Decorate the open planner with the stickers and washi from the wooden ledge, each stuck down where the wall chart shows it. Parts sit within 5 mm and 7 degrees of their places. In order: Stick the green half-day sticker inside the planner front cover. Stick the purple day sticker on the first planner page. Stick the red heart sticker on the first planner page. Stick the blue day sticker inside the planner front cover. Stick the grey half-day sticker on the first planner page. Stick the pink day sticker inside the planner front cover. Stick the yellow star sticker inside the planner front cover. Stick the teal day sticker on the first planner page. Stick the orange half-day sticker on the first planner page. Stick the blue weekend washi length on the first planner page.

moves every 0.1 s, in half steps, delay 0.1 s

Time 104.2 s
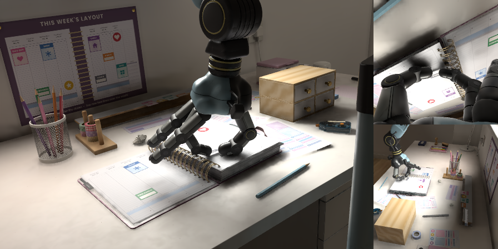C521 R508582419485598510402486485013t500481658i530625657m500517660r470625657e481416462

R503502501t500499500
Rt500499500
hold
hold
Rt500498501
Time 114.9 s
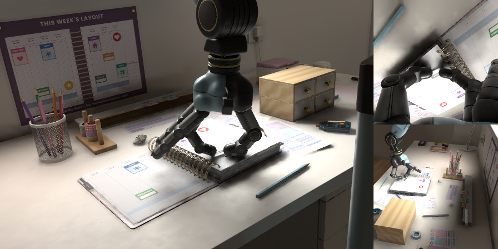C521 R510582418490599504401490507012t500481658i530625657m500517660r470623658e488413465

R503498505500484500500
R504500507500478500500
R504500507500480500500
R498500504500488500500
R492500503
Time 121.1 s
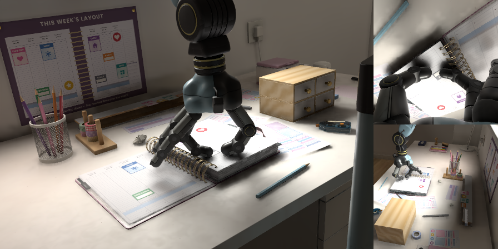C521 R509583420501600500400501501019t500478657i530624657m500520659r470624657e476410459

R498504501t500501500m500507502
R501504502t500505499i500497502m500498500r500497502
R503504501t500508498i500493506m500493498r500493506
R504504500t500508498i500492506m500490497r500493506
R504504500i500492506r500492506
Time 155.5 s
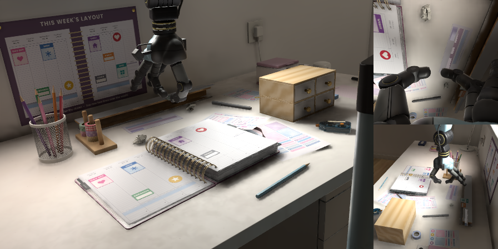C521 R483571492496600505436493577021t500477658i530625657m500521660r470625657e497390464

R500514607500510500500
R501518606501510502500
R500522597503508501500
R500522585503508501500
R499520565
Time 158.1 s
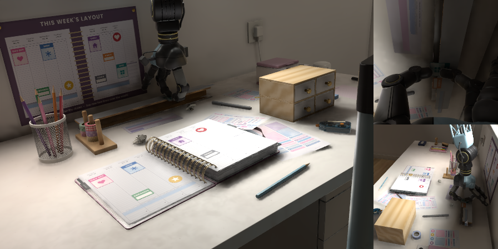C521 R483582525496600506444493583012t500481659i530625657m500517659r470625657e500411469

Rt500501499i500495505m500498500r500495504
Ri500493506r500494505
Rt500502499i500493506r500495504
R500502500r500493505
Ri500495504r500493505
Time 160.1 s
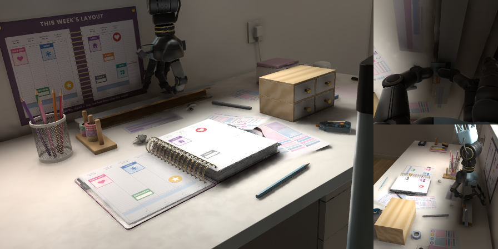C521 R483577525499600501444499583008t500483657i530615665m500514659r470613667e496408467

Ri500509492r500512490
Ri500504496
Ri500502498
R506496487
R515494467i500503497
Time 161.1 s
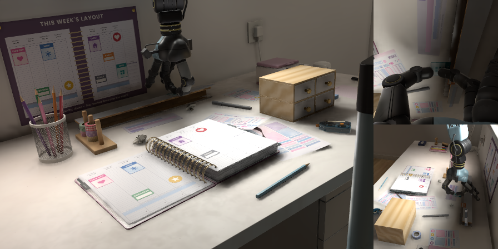C521 R488576514499600501444498583008t500483657i530623658m500515660r470624657e498400467

hold
R500498500i500503497
R500500500
R504500488
R516498461
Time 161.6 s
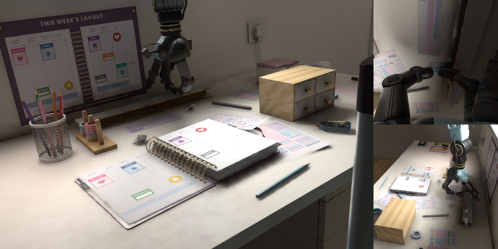C521 R488576513499600500444499583008t500483657i530622659m500515660r470624657e498400467

R525494439t500500501
R527494431
R529494427
R535496414500498500500
R541500400
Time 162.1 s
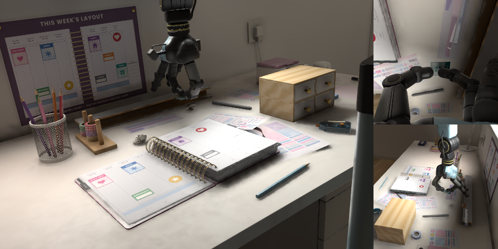C521 R496574495499600501443499582008t500483658i530622659m500515660r470624657e502393467

R541500398499498498500
R541502398
R540502399497498499500
R541502398
R541504400t500500499
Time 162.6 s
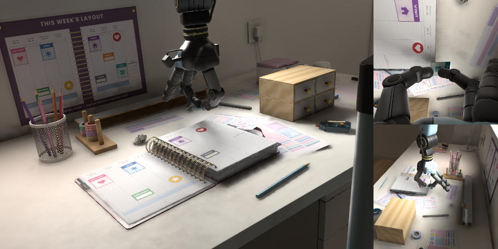C521 R508574465499600501442499581008t500483658i530622659m500515660r470624657e508389467

R540508399499498498500
R540508399
R539510401
R537512410498498501500
R531512423e525534510
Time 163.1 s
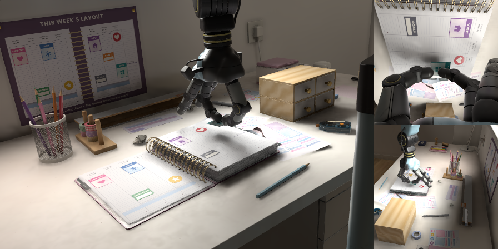C521 R517577442500600500441499580008t500483657i530622659m500515660r470624657e513395470

R523512443e517528508
R512510464e508522505
R506506484e501512502
Re501500502
hold
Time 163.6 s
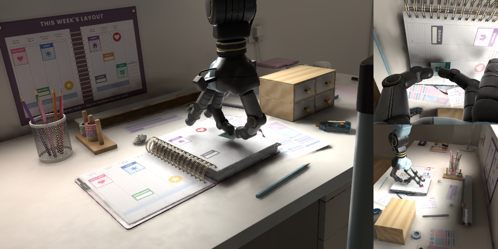C521 R520579434499600500440500580008t500483657i530622659m500515660r470624657e516400471

Rt500500501
hold
hold
hold
R502504499
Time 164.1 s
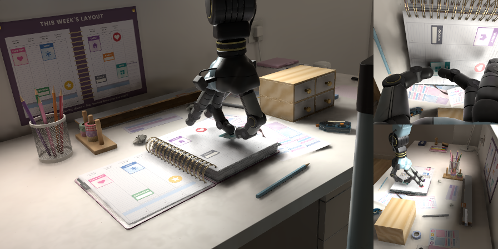C521 R520579434499600500440500580009t500483658i530622659m500515660r470624657e516400471

R501510497499502498500
R501514497499504498500
R500514500500504500500
R502512499
R502512499t500500499
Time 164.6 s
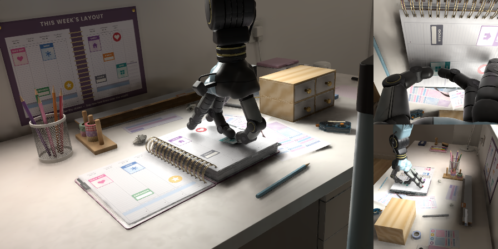C521 R521582433500600500442500582008t500483658i530622659m500515660r470624657e516403471

R499512498
R499510498
R500506500
Rm500501501
hold
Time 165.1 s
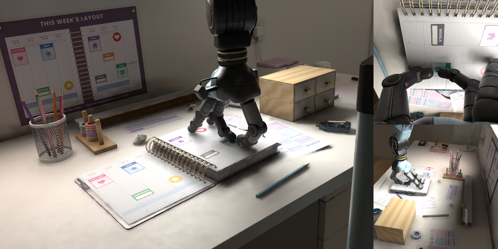C521 R521583433500600500442500582008t500483657i530622659m500514659r470624657e516405471

Rt500500501m500501502
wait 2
R498506501499500498500
R498506501498500497500t500497501m500504502
Rt500493502i500502498m500509503
Rt500492502i500503497m500510503
Rt500491502m500511503
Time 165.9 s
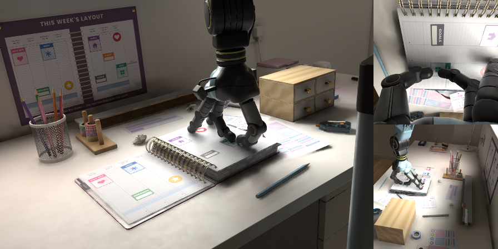C521 R521583433501600499442501582013t500480657i530622659m500517659r470624657e514405471

Rm500510503
Rt500494502i500504496m500509503
R500506500
R502506499i500504495
R503506498i500504495
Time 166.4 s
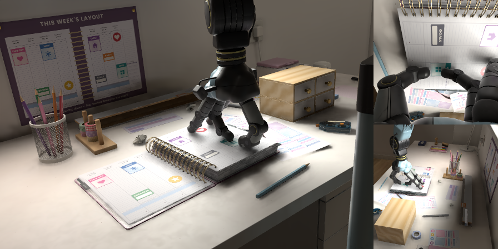C521 R521583433501600499442501582023t500475658i530623659m500522659r470624657e514405471

R502506496t500502500i500502498m500500501r500499501
R502506496t500505499i500499501m500495499r500495504
Rt500508498i500494505m500490497r500493506
Rt500507498i500491507r500492506
R503496498500500500500i500489509r500492506
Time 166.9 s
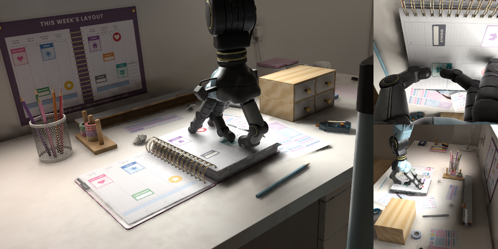C521 R521583433500600500442501582011t500480656i530621660m500515657r470621660e515405471

R504488495501500502500t500496502i500504496m500505503r500502498
Rt500495502i500508493r500507495
R500496500r500507495
Ri500508493m500503501r500504497
Rt500499500i500503497
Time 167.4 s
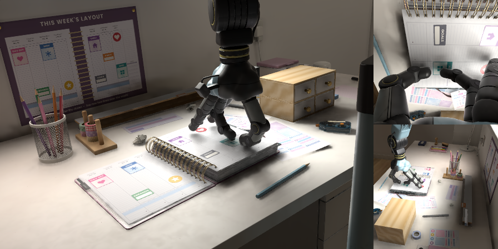C521 R521582432500600500442500582020t500477658i530625657m500520660r470625657e517404471

hold
hold
R491502513499500498500
R483504525496500498500
R484510520
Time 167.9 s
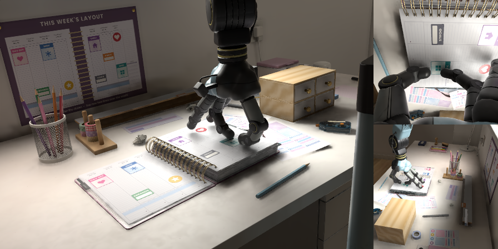C521 R520582435500600499442501582020t500477658i530625657m500521660r470625657e514403471

R495514508
R502510499
hold
hold
R496498519t500500501m500501502
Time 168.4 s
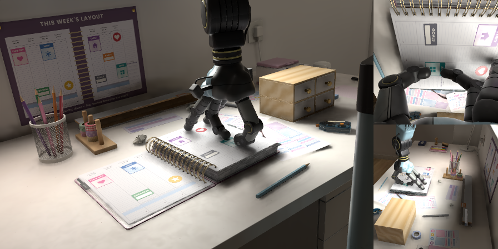C521 R519583436501600498442502582020t500477657i530625657m500520659r470625657e513404471

R488488541t500502501m500500502
R480482570503500501500t500501500
R475478587503502501500t500503499i500498502m500496498r500499501
R473478598t500501500i500500501m500498499r500499500
R471482604501500502500t500501500m500498499
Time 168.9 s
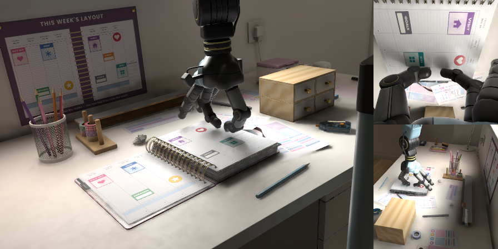C521 R513579457500600500443500582016t500479658i530625657m500519660r470623658e511395469

R471488606502500503500t500502499i500497502m500495498r500498502
R471490606504502502500t500505498i500493506m500492497r500497503
R471492606504502502500t500499500i500502498m500501501r500505496
R470494605t500502500i500505496m500499500r500503497
R470496605504500502500t500499501i500505496m500504502r500505496
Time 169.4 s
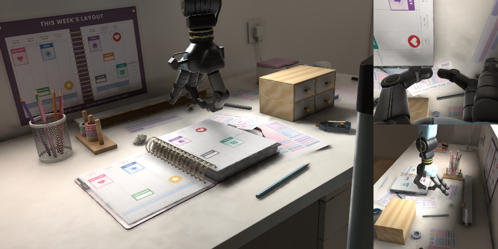C521 R505577485499600502443498582011t500481657i530621660m500516659r470623659e510392469

R470496605i500505496
R470498605504500502500
R469500608504502502500
R471502606504502502500r500502498
R471504604504500502500e488538503
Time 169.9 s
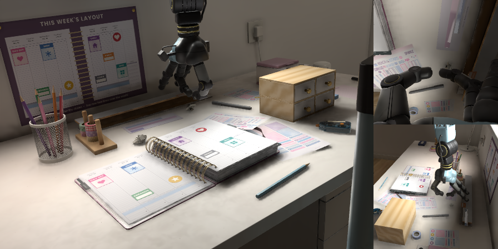C521 R498577510497600503444496583013t500481658i530625657m500517660r470623659e509399469

R471504597504500502500e486544504
R474506585e489542502
R482506568e497536502
R488508548503500501500
R493504526
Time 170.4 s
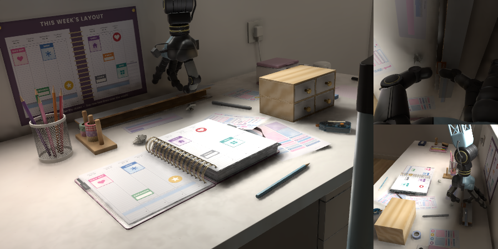C521 R492578530497600504444494583013t500481658i530625657m500517660r470623659e506409470

hold
R500498500503500501500
R501500497
hold
hold
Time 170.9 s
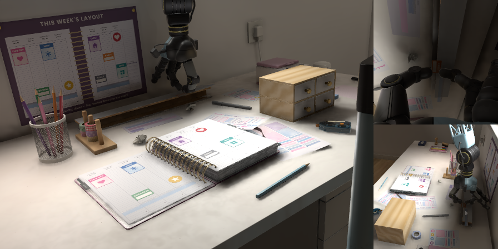C521 R491578531496600506444493583013t500481658i530625657m500517660r470623659e506410470

hold
R502510499
R502518499
R502520499
R500512500
R500506500
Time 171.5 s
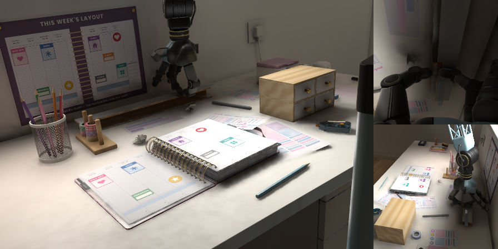C521 R492582531496600506444493583013t500480658i530625657m500517659r470623659e506413470

hold
Rm500500501
hold
Rt500502500m500500501r500502498
Rt500505500m500496501
hold
Rt500504500r500502498
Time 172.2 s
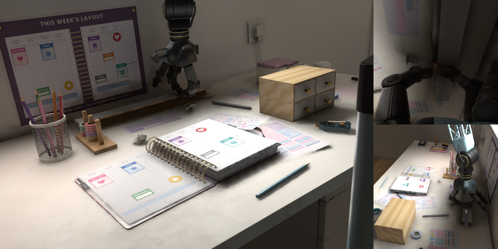C521 R492582532496600506444493583007t500484658i530625657m500514660r470622659e506413470

Rt500501500m500496500
Rt500498500m500496500
Rm500496500
Rm500496501
Rt500501500m500500501
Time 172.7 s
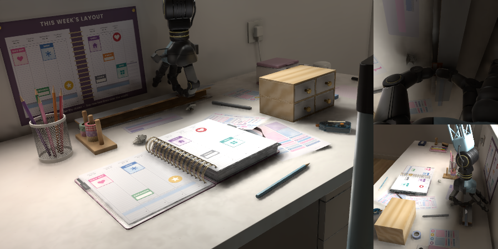C521 R492582532496600506444493583002t500483658i530625657m500509659r470622660e506413470

Rt500503499i500496503m500498499r500501499
R500502500t500504499i500493506m500498499r500497502
Ri500493506r500495504
R498500501i500492506r500496503
R497500502i500492506m500499500r500499501
Ri500493505
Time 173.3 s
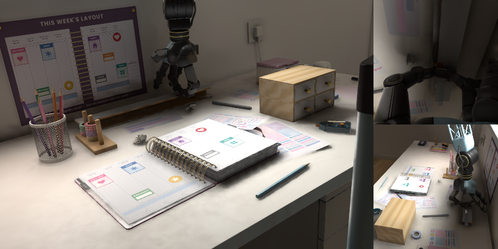C521 R492582531496600506444493583000t500485657i530616664m500507658r470613667e506413470

R498502504497500499500t500502500i500492505r500501499
R498500504495500496500m500499500
R498500504494500494500i500495503
R497500499492500495500t500502499m500498499r500498501
Rr500497502
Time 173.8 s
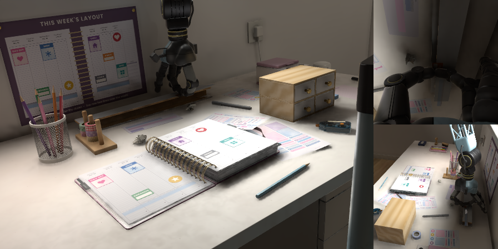C521 R491582532499600502444498583000t500486657i530607670m500507659r470613666e504415470

Rr500496503
R502498499r500496503
R500494500r500497502
R500490500r500500499
R500484500r500501499
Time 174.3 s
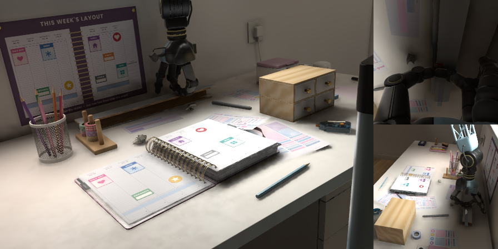C521 R491581532499600501444499583000t500487657i530606671m500507658r470608670e503414470

R502478499r500499500
R500474500r500497502
R500482500r500496502
hold
hold
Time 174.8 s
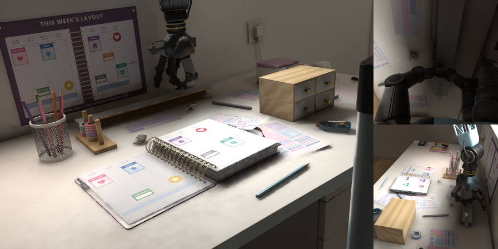C521 R491576532499600501444499583000t500487657i530606671m500507658r470605671e504410469

hold
R502496477
R507492451500498500500
R510490423503496501500
R513490402503496501500
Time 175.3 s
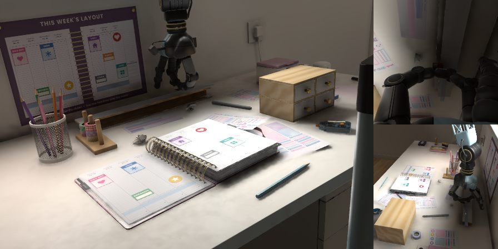C521 R492576525499600501444499583000t500487657i530606671m500507658r470605671e504404469

R514494389501496502500
R515496386501496502500
R517498385501494502500
R517498385501494502500
R516500383501496502500
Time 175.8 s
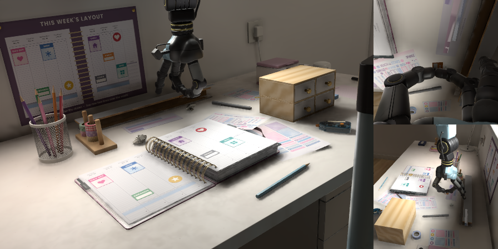C521 R496574496497600504440495580000t500487657i530606671m500507658r470605671e506392467

R514502384500496500500
R516504383500494500500t500501500m500499500r500501500
R514506384501494502500i500502499r500503499
R517508385501496502500i500503498r500503498
R517510385501496502500i500503498r500503498
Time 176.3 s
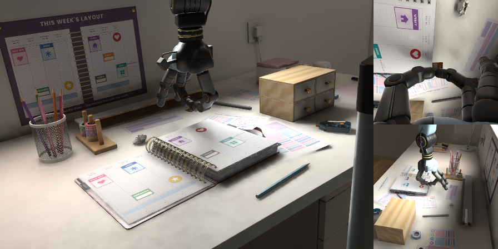C521 R500575465496600506437493577000t500487657i530607670m500507659r470607670e506391467

R514512392501496502500i500503498
R511514403501496502500e503532508
R509512425r500501499
R508512445500498500500
R503508472
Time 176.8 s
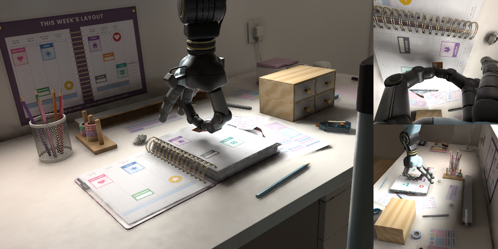C521 R504578441494600507434491575000t500487658i530610668m500507659r470609668e505398469

hold
Rr500501500
hold
hold
R502504499498510501500
